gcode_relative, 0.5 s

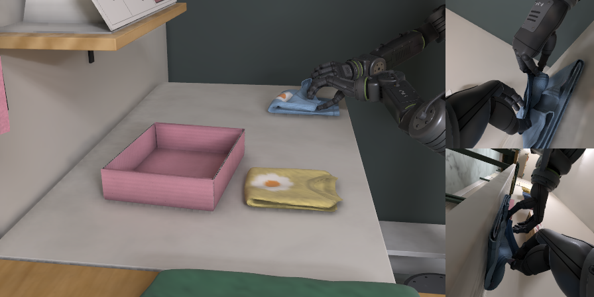R 531 -141 52, 91 22 -35, -8 93 37, 0, tips 13 32 105, 18 44 106, 5 45 107, -11 38 102, -23 40 91. L 510 -49 33, 72 4 -70, -67 32 -67, 24, tips 13 -21 105, 18 -58 106, 3 -58 105, -11 -58 102, -23 -59 92. Base. Camera 342 1315 429, 28 -89 -37, -95 -30 -1

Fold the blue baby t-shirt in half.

T2 G91 G1 X12.5 Y1.9 Z0.6 A0.0 B0.0 C0.0 S24.2
